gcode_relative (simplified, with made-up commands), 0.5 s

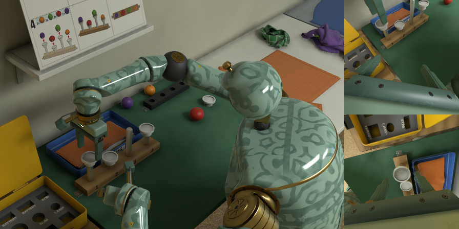R 613 -13 154, 0 0 -100, 88 -47 0, 68. L 469 122 133, 34 -65 -68, -94 -22 -26, 110. Base. Camera 172 1055 1172, 15 -78 -60, -97 -24 7

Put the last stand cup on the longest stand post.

T1 G91 G1 X-6.4 Y-10.4 Z9.6
T2 G91 G1 X0.0 Y0.0 Z0.0 A0.0 B0.0 C0.0 S110.0
